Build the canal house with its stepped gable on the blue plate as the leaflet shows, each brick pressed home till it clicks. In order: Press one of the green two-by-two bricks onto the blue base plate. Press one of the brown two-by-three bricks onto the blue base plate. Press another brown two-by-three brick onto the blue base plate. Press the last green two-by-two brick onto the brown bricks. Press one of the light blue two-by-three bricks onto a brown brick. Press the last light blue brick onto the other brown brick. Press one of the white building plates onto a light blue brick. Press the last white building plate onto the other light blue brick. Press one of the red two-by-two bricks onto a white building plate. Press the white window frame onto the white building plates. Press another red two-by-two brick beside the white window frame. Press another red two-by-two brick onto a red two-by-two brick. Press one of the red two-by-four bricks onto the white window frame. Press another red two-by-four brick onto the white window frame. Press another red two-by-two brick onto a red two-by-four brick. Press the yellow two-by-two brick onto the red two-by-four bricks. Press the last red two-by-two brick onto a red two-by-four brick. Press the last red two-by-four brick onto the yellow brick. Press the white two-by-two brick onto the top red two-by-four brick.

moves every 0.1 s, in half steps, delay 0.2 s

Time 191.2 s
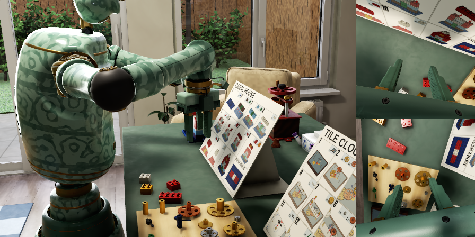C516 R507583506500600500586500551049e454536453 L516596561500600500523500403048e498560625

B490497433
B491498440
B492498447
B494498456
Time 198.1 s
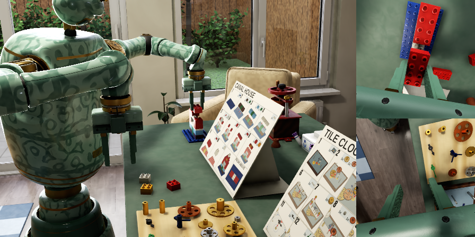C516 R465583474500600500598500518049e401536442 L518601658500600500599500517030e465538707

hold
L498512501497500499500
L498524501
L498526501
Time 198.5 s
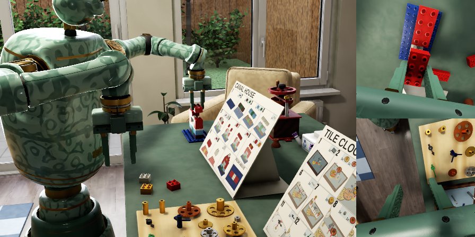C516 R465583474500600500598500518049e402536442 L518602658500600500599500517030e465538707

L498524501
L496518501
L499508503
L499502503
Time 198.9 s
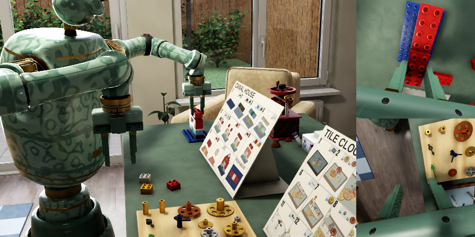C516 R465583474500600500598500518049e402536442 L518607658500600499599500517030e465539707

hold
L500500500
hold
L500500500
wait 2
L499500503
L498500501
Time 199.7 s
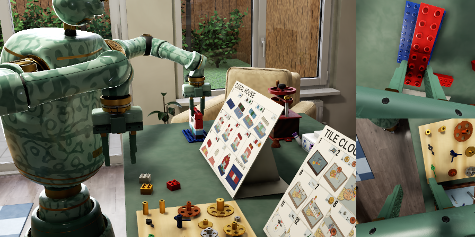C516 R465583474500600500598500518049e402536442 L518608659500600499599500517030e465539707

L497500499
hold
L499502498
L500506500
L500510500
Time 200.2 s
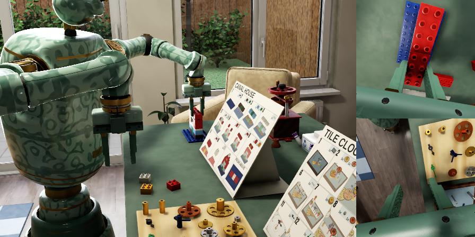C516 R465583474500600500598500518049e402536442 L518608659500600499599500517030e465539707

L498516501
L498522501
L498520501
L498516501
